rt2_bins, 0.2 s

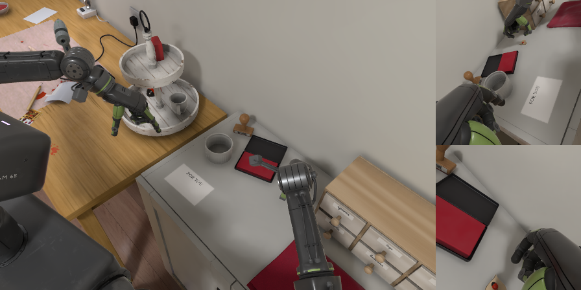R 569 -236 878, 2 5 -100, 100 7 2, 26, tips 16 18 107, 16 75 108, 6 43 74, -10 40 66, -22 39 59. L 416 167 1005, -14 -11 -98, -63 78 0, 72, tips 15 12 123, 15 -106 123, 6 -44 80, -10 -40 66, -21 -39 60. Camera 29 -353 1667, 54 36 -76, 55 -83 0

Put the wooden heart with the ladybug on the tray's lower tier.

0 128 128 128 128 128 128 186 128 128 128 128 128 128 128 128 128 128 128 128 128 128 128 128 128 128 128 128 128 64 128 128 128 128 128 128 128 127 124 128 128 128 128 128 128
